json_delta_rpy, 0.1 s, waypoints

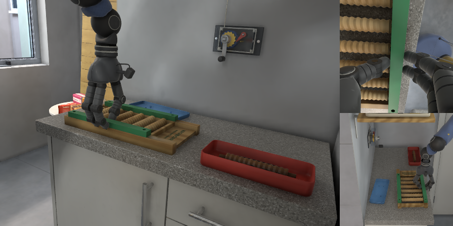R 505 124 48, 0 0 -100, -73 -69 0, 23, tips 0 -23 175, 15 22 177, -15 22 177. Base. Camera 429 -601 291, 33 90 -29, 94 -33 7

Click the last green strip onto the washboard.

{"arm": {"position": {"x": 0.0, "y": 0.0, "z": 10.0}, "rotation": {"roll": -0.1, "pitch": -0.1, "yaw": -0.4}, "grip": 0.14, "thumb": {"thumb_x": 0.0, "thumb_y": 1.2, "thumb_z": -0.3}, "index": {"index_x": 0.0, "index_y": -1.0, "index_z": -0.2}, "middle": {"middle_x": 0.0, "middle_y": -1.0, "middle_z": -0.2}}, "base": {"forward": 0.0, "left": 0.1, "turn_left": 0.0}}
